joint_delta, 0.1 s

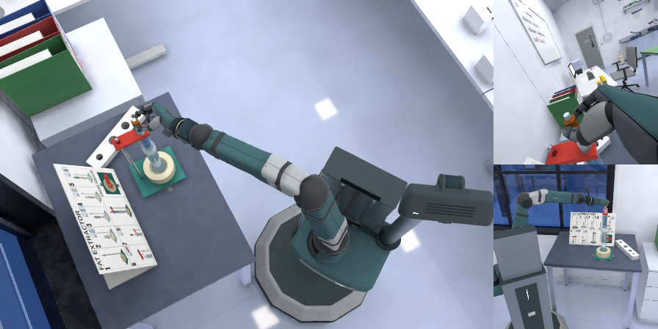R joints 91 12 90 8 74, 87 -686 464, 57 -70 -42, -78 -63 0, 9, tips 15 30 124, 15 64 125, 7 44 63. Torso joints 489. Base. Camera 487 -43 1959, -28 -18 -94, -50 87 -1

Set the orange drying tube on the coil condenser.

R499500510488507491t501510497i502491498m500500500
